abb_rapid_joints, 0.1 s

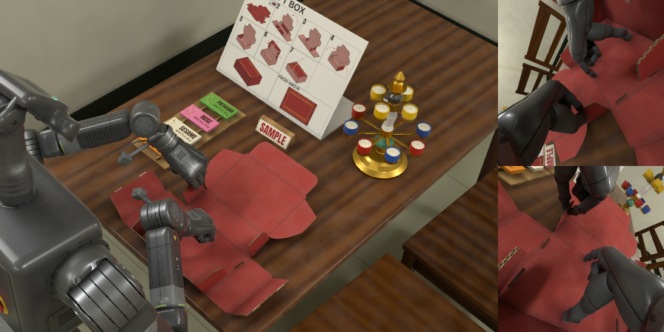R joints 20 4 -50 105 -12 -88 48, 410 17 12, 1 1 -100, 100 1 1, 73, tips 15 -14 121, 15 105 123, 6 43 74, -10 40 66, -22 39 60. L joints 36 31 -37 97 63 -67 -59, 503 119 67, 36 2 -93, -5 100 0, 0, tips 15 -41 124, 17 -53 125, 6 -45 63, -10 -42 56, -22 -42 51. Torso joints 288. Base. Camera -335 -858 1468, 51 48 -72, 72 -69 5
T_ROB_R: MoveAbsJ [20.1,4.3,-49.6,105.2,-11.6,-88.3,48.4], vmax, fine, tool0;
T_ROB_R: g_MoveTo 73.1;
T_ROB_R: Set_thumb [14.6,-14.0,121.5];
T_ROB_R: Set_index [15.4,105.1,123.5];
T_ROB_R: Set_middle [6.2,43.3,74.4];
T_ROB_R: Set_ring [-9.9,40.3,66.2];
T_ROB_R: Set_little [-21.5,38.9,59.6];
T_ROB_L: MoveAbsJ [36.2,31.3,-36.9,96.9,62.6,-67.5,-58.9], vmax, fine, tool0;
T_ROB_L: g_MoveTo 0.0;
T_ROB_L: Set_thumb [14.9,-41.3,123.5];
T_ROB_L: Set_index [16.6,-52.6,124.8];
T_ROB_L: Set_middle [6.4,-44.7,63.2];
T_ROB_L: Set_ring [-10.3,-42.0,56.3];
T_ROB_L: Set_little [-21.8,-41.6,51.2];
Set_torso [287.6];
Set_base [0.0,0.0,0.0];

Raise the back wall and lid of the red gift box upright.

T_ROB_R: MoveAbsJ [19.6,4.7,-49.8,104.3,-11.8,-87.4,48.7], vmax, fine, tool0;
T_ROB_R: g_MoveTo 56.1;
T_ROB_R: Set_thumb [16.1,-7.6,123.5];
T_ROB_R: Set_index [15.4,94.1,126.5];
T_ROB_R: Set_middle [6.2,43.2,74.7];
T_ROB_R: Set_ring [-9.8,40.3,65.7];
T_ROB_R: Set_little [-20.9,38.9,59.8];
T_ROB_L: MoveAbsJ [30.9,34.3,-36.4,105.9,56.9,-63.1,-56.7], vmax, fine, tool0;
T_ROB_L: g_MoveTo 0.1;
T_ROB_L: Set_thumb [19.5,-72.8,106.7];
T_ROB_L: Set_index [23.4,-23.1,106.6];
T_ROB_L: Set_middle [6.3,-44.6,63.0];
T_ROB_L: Set_ring [-10.5,-42.2,56.0];
T_ROB_L: Set_little [-21.4,-41.5,51.1];
Set_base [0.0,-0.1,0.0];
